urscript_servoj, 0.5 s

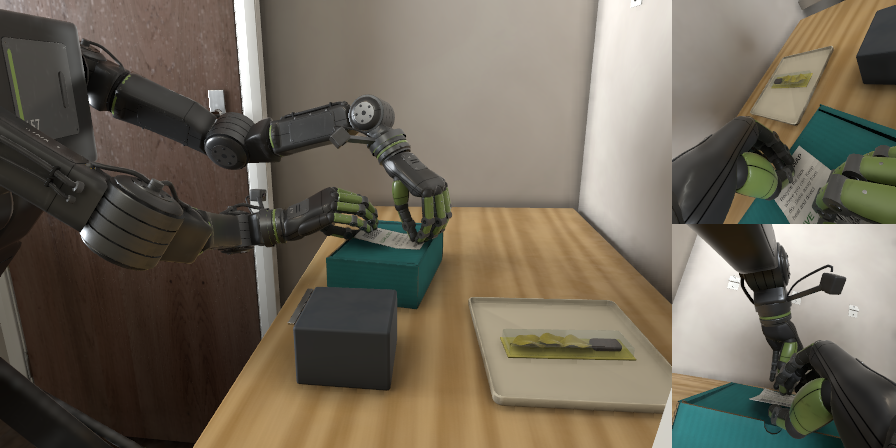R joints 57 5 -100 80 -41 -85 132, 577 71 97, 86 24 -45, 51 -32 80, 27, tips 14 23 123, 21 65 126, 4 65 125, -12 65 121, -28 66 109. L joints 60 4 -34 50 46 -67 -23, 663 37 83, 2 -2 -100, -71 70 -3, 0, tips 16 -42 122, 21 -56 124, 4 -55 124, -13 -59 121, -28 -61 109. Torso joints 373. Base. Camera 551 -797 347, -3 96 -28, 100 2 -3
servoj([0.9876, 0.0939, -1.7517, 1.3927, -0.7135, -1.4788, 2.2988]) # right
rq_move(184) # right
set_thumb([0.014, 0.023, 0.123]) # right
set_index([0.021, 0.065, 0.126]) # right
set_middle([0.004, 0.065, 0.125]) # right
set_ring([-0.012, 0.065, 0.121]) # right
set_little([-0.028, 0.066, 0.109]) # right
servoj([1.0525, 0.0702, -0.5973, 0.8770, 0.8087, -1.1609, -0.3930]) # left
rq_move(255) # left
set_thumb([0.016, -0.042, 0.122]) # left
set_index([0.021, -0.056, 0.124]) # left
set_middle([0.004, -0.055, 0.124]) # left
set_ring([-0.013, -0.059, 0.121]) # left
set_little([-0.028, -0.061, 0.109]) # left
set_torso([0.373])
set_base([0.000, 0.000, 0.0000])

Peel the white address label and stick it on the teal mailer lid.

servoj([0.9871, 0.0932, -1.7514, 1.3953, -0.7119, -1.4782, 2.2975]) # right
rq_move(172) # right
set_thumb([0.017, 0.019, 0.125]) # right
set_index([0.021, 0.066, 0.126]) # right
set_ring([-0.013, 0.066, 0.121]) # right
set_little([-0.028, 0.067, 0.109]) # right
servoj([1.0457, 0.0687, -0.5993, 0.8673, 0.8079, -1.1521, -0.3990]) # left
rq_move(247) # left
set_thumb([0.016, -0.039, 0.123]) # left
set_index([0.021, -0.058, 0.125]) # left
set_middle([0.004, -0.057, 0.125]) # left
set_base([0.000, 0.000, 0.0002])
